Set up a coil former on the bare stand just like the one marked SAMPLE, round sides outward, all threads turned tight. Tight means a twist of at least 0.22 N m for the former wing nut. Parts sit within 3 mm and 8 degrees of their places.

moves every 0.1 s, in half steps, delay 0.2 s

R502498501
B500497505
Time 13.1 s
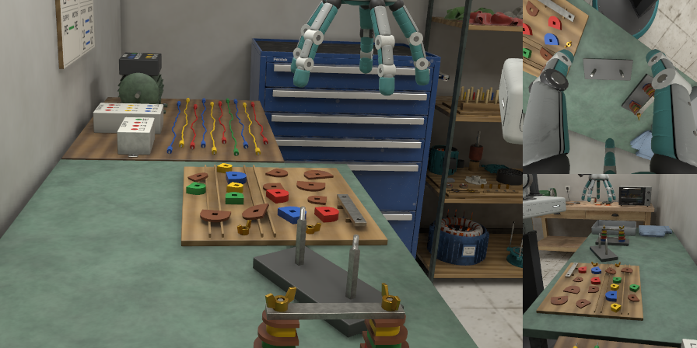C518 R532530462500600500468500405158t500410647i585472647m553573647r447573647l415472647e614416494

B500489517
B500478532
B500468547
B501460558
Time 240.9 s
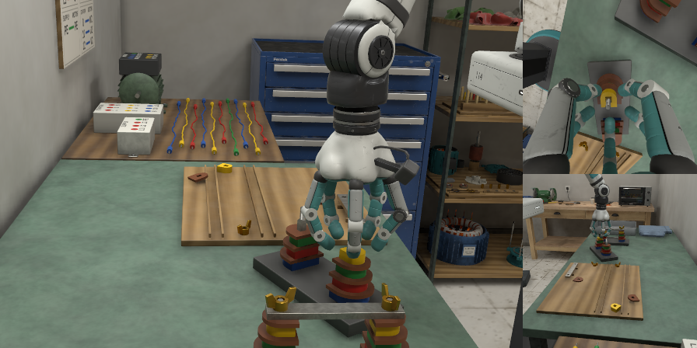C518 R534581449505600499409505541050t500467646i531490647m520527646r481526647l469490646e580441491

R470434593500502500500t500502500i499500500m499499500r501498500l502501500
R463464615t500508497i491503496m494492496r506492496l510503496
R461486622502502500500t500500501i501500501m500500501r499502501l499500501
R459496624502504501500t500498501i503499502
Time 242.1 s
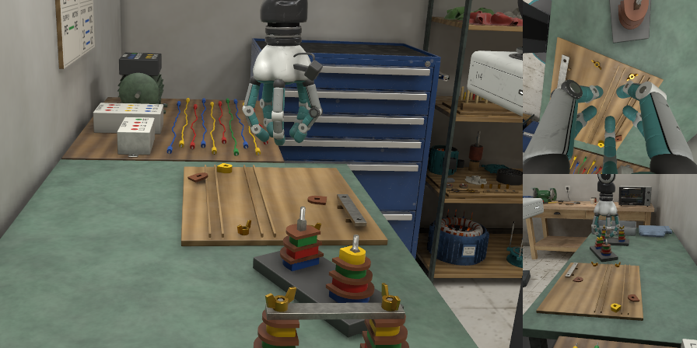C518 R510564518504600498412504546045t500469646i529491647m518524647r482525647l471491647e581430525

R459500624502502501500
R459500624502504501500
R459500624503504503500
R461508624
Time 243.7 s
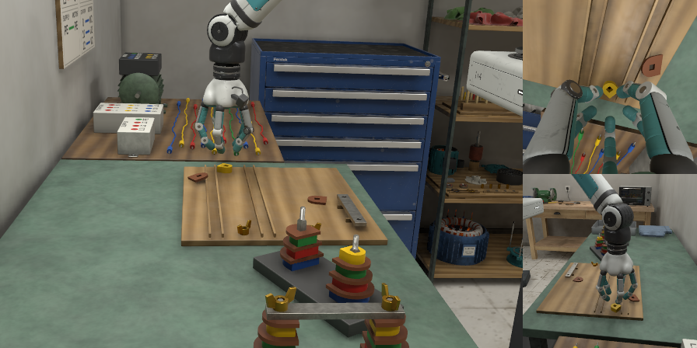C518 R483593597500600500415500552045t500469646i529491647m518524647r482525647l471491647e556466564

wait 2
R501498498
R501498496
R501498496
hold
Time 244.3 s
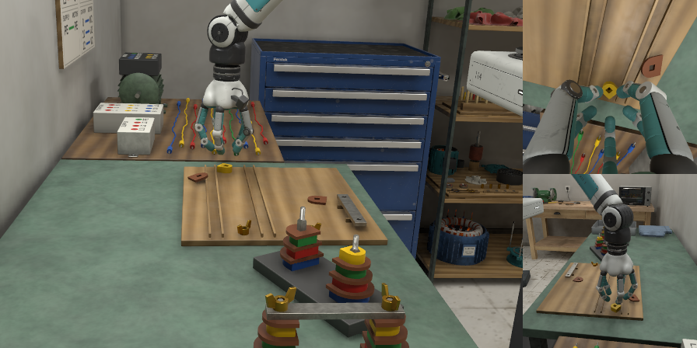C518 R483593597500600500415500552045t500469646i529491647m518524647r482525647l471491647e556466564

hold
R502512500500502500500
R503526497
R503534497
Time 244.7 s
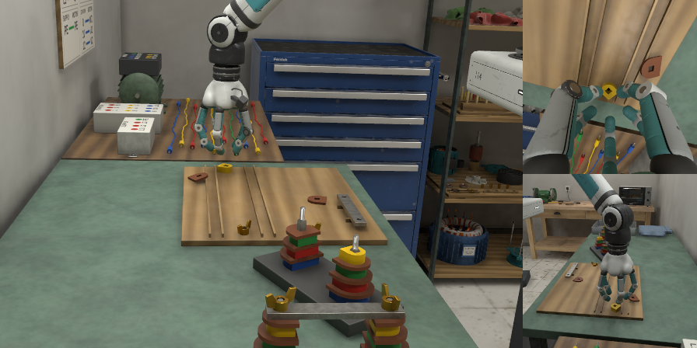C518 R483593596500600500415500552045t500469646i529491647m518524647r482525647l471491647e556466564

R502532500
R502528500
R500522500
R502516500
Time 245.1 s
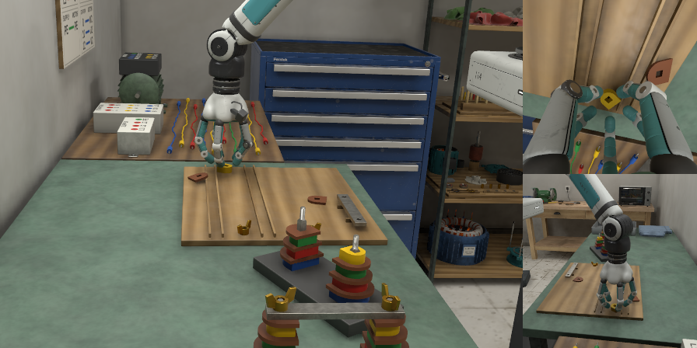C518 R483601596500600500415500553045t500469646i529491647m518524647r482525647l471491647e554471564

R502508500
R502502500
hold
Rt500501500i498500500m499498500r501498500l502500500
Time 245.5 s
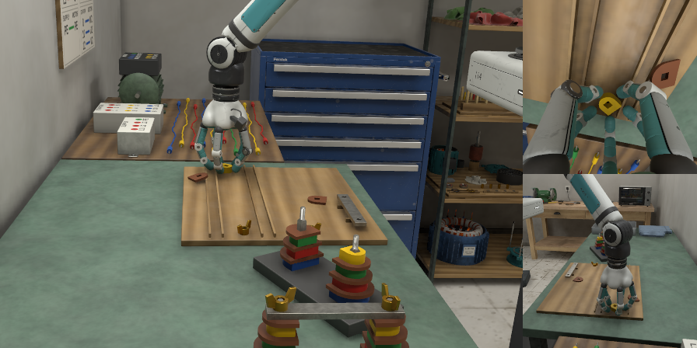C518 R483604596500600500415500553045t500469646i529491647m518524647r482525647l471491647e553473565

Rt500505500i495501500m497496500r503496500l505501500
Rm497495500r503496500
Rt500505500i495502500m499500499r503496500l505502500
Rt500505500i495502500m500500499r503496500l505502500
Rt500505500i495502500r503496500l505502500
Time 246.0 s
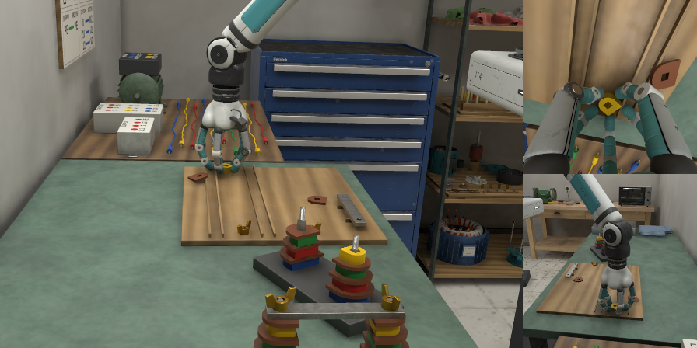C518 R483604596500600500415500553038t500473646i525491647m517523648r484522647l475491647e553474565

Rt500499500i495502500r500499500l505502500
Ri495502500l505502500
Rt500502499i498501499m499499499r502497498l502501499
Rt500507498i493502496m495494497r506492496l507502496
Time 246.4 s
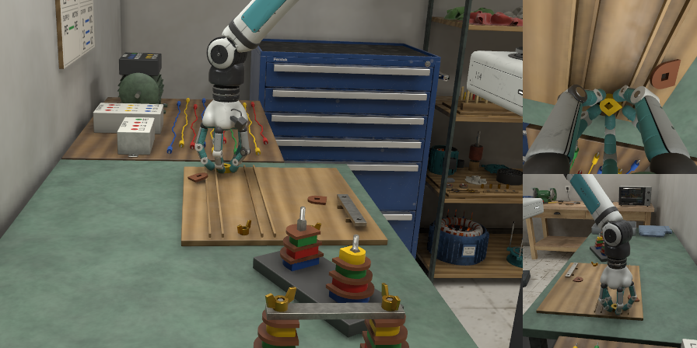C518 R483604596500600500415500553036t500476647i521493647m517524647r486520648l480493647e553473565

Rt500511496i487504493m492489495r509487493l512504493
Rt500512495i484505491m490487493r510484491l516505491
hold
Rm493490495
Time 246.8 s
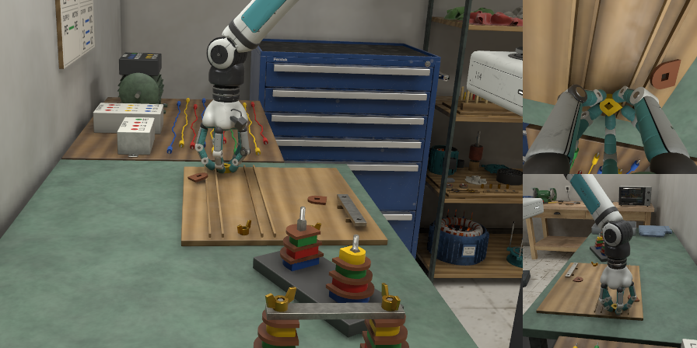C518 R483604596500600500415500553032t500477647i520494647m516522646r487519647l481494646e553474565

R502500500t500512494i484505491m494492496l514504492
R502494500
R502488500
R502480500
R502472500
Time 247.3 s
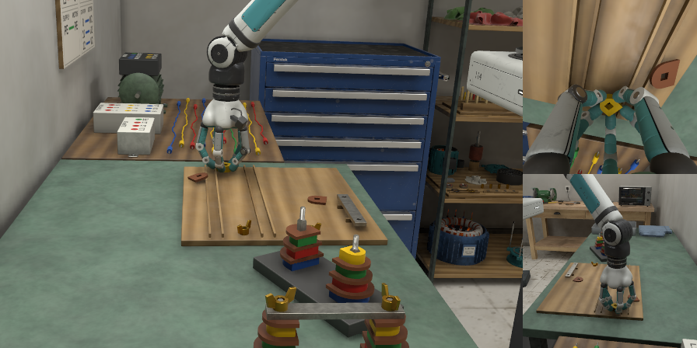C518 R483604596500600500415500553031t500478646i520494647m514520645r488519647l482494646e553473565

R502468500m497494497r507484492
R502470500
R500468500
R502472500
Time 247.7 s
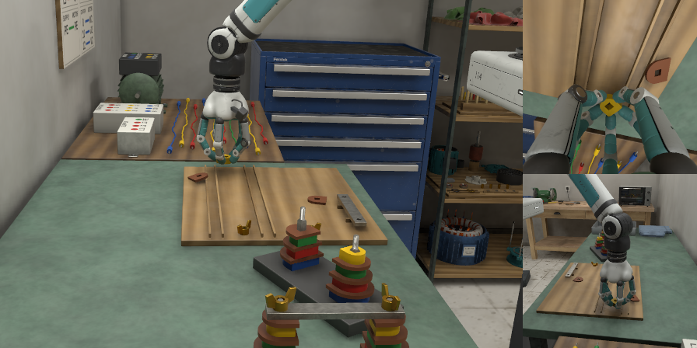C518 R483598596500600500415500553029t500478646i520494647m513518644r488520647l482494646e554470564

R502482500i483503491r507483491l514503493
hold
hold
Rm498495498r507483491
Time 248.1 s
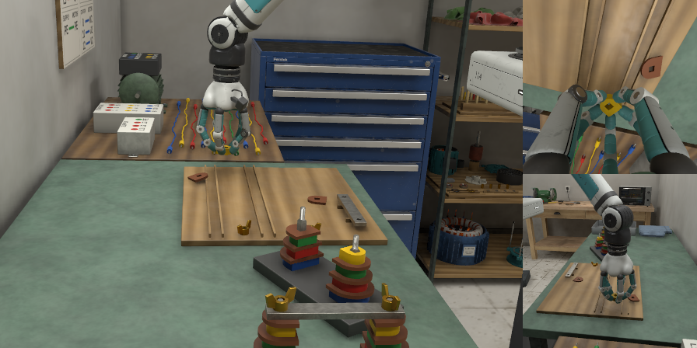C518 R483594596500600500415500553029t500478646i519494647m513518644r487519647l481494646e556466564

R502496500
R503480497498496500500
R504462493498490500500
R507436478500478500500
R513416460500464500500t500512494i483502491m499495498r507482490l515503492
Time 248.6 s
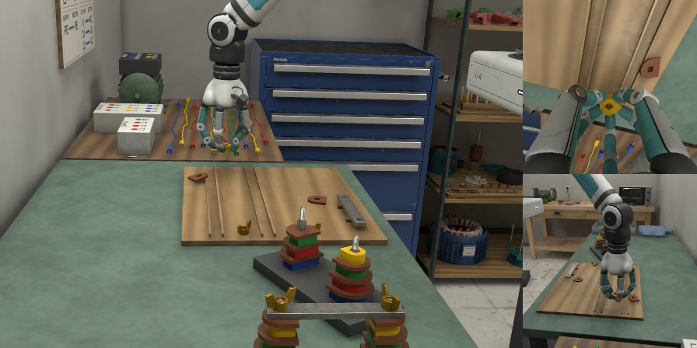C518 R483591596500600499414500551029t500478646i519494647m513518644r487519647l481494646e556465564

R520412436500454500500
R524422418500448500500
R528438407500442500500
R529452403500438500500m500496499r506482491l515504492
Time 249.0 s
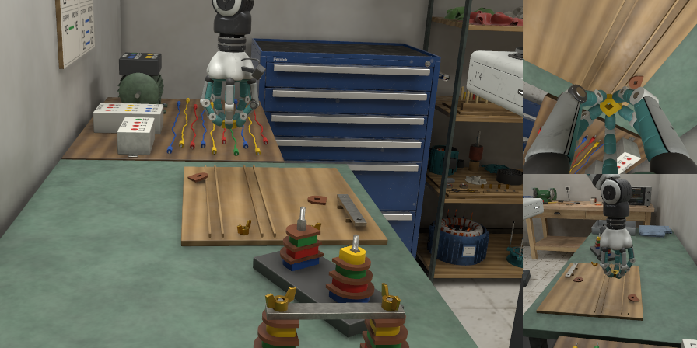C518 R486574585499600500403500524029t500478646i519494647m513518644r487519647l482494646e562452557

R529466403500438498500
R529478405500438498500
R530488407498438499500
R528494407498438500500
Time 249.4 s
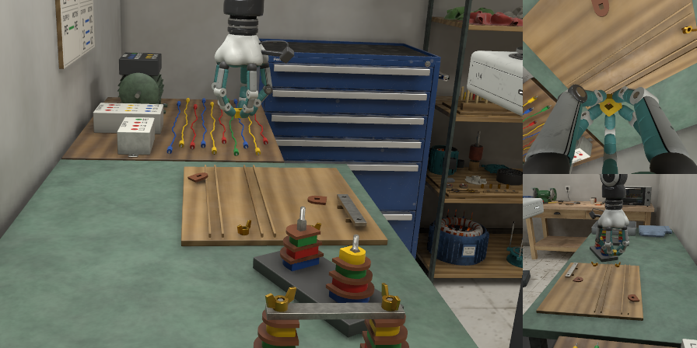C518 R492565564500600500402500478029t500478646i519494647m513518645r487519647l482494646e570440546

R528498409498438500500
R529498411500438500500
R527498412500438500500
R526498410498438499500
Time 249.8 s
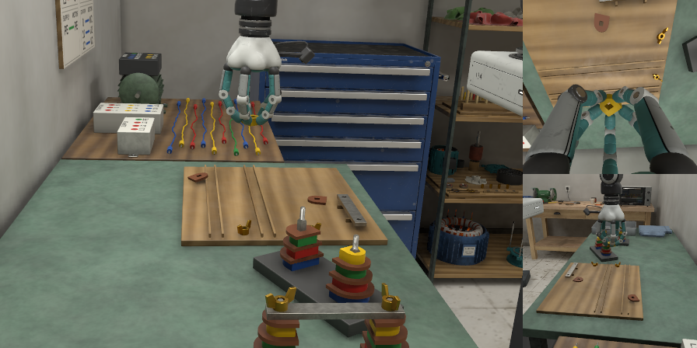C518 R498564543500600500424499435029t500478646i519494647m513518645r487519647l482494646e574434537

R528498409498438499500i483502491m501497499r506481490
R530498409498438500500
R529498405498438500500
R529498403500440500500
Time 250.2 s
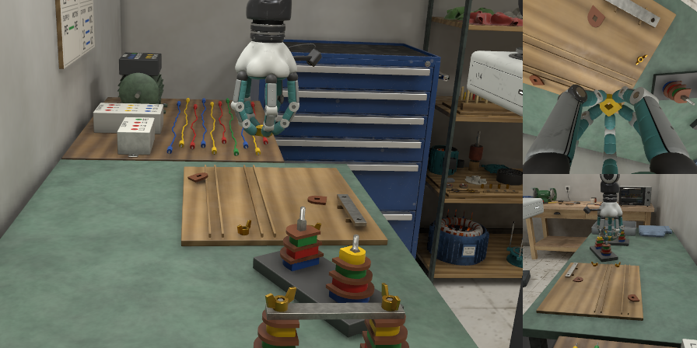C518 R504564523500600500462500407029t500478646i519494647m513518645r487519647l482494646e578432529

R532500398500440500500
R533498394498440499500
R532498392498444499500
R533498394498450500500t500513493i483501491m501497500r506482490l515503492
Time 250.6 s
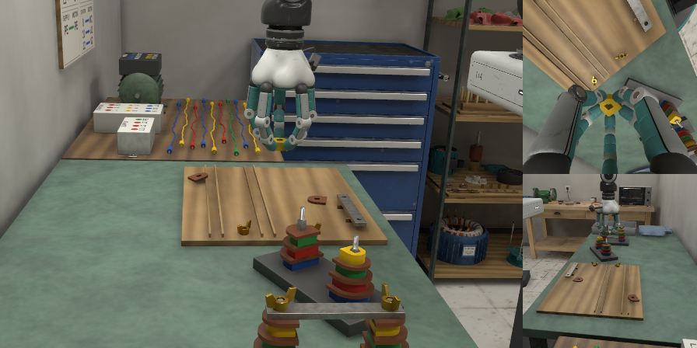C518 R511564501500600500508500400029t500478646i519494647m513518645r487519647l482494646e581430520

R530500407498460500500
R526498424498470499500
R517498451498482499500
R509498475498492500500
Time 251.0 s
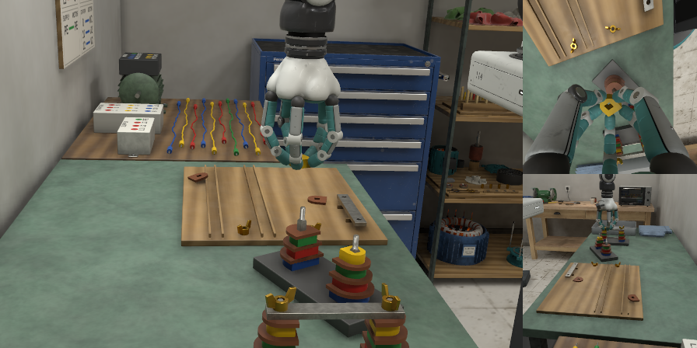C518 R517564478501600500542500409029t500478646i519494647m514518645r487519647l482494646e583431511

R504498491
hold
hold
hold
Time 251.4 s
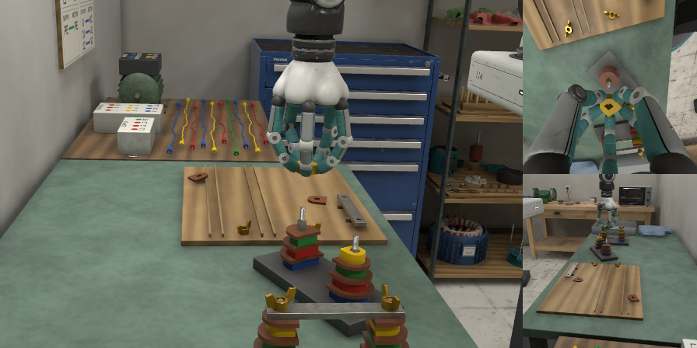C518 R519564473501600499548499412029t500478646i519494647m514518645r487519647l482494646e584431507

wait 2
R501498506
hold
Rt499514493i483500491
R503498503
hold
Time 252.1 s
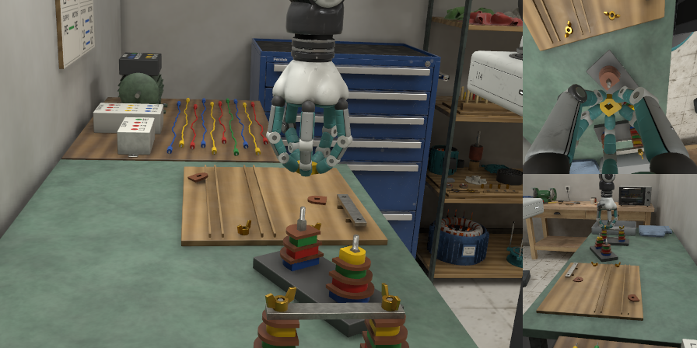C518 R519564473501600499548499412029t500478646i519494647m514518645r487519647l482494646e584431508

R500500502
R500516502502498500500
R502534501
R502544501502498500500
R501542504500498500500m500498499l514502493
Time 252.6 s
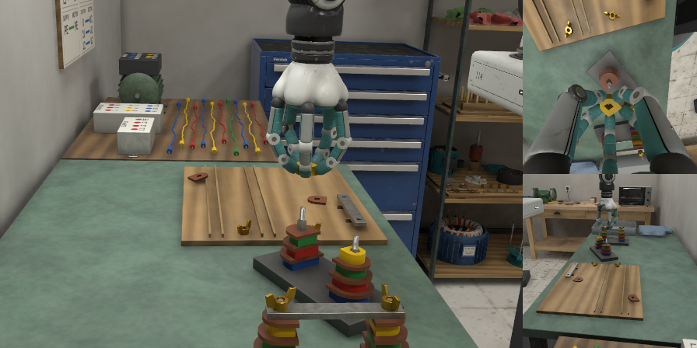C518 R519566473501600500548499412029t500478646i519493647m514518645r487519647l482494646e583432507

R503536503
R502528501
R502524501
R502522501
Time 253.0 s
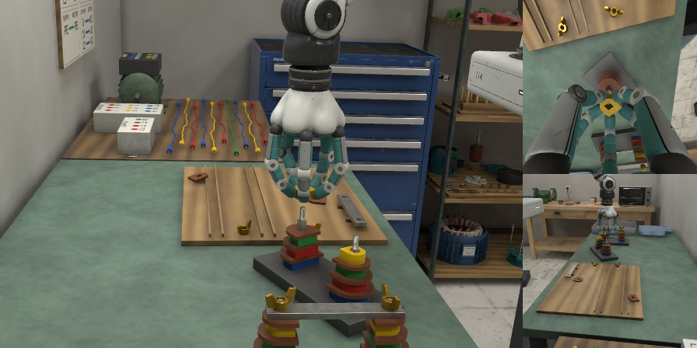C518 R519575473502600500549499413029t500478646i519493647m513518645r487519647l482494646e578436504

R502520501
R500520502
R500522502
R503520503
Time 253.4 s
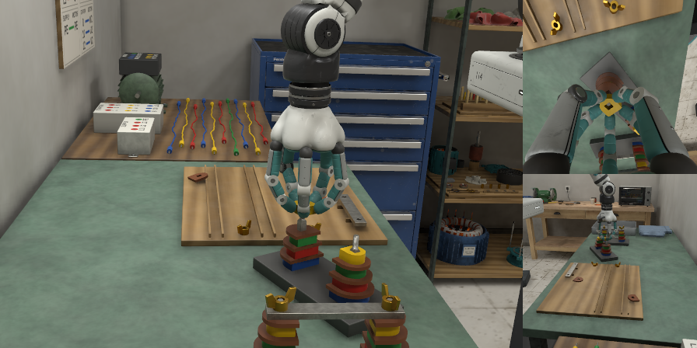C518 R519581473502600500549500413029t500478646i519493647m513518645r487519646l482494646e575439503

R502514501
R500510502
R500508502
R503506503t500510495i488501494m500498500r506487494l511502495
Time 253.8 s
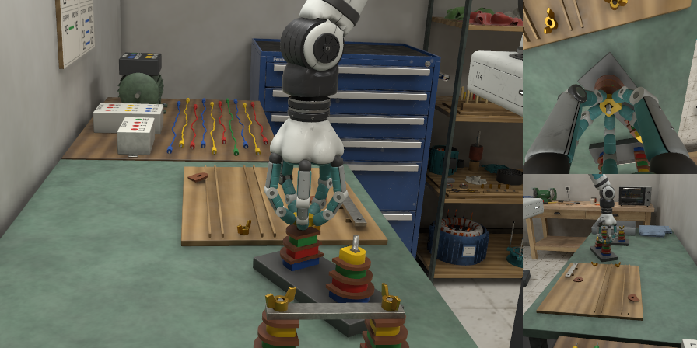C518 R519585473502600500549499413029t500478646i519493646m513518645r487519646l481493646e573442502

R503504503t500504498i496500498m500499500r502495498l504501498
Rt500499500i500499500m500501500r499500500l499500500
Ri500499500r499500500
Rt500499500i500499500m501501500r499500500
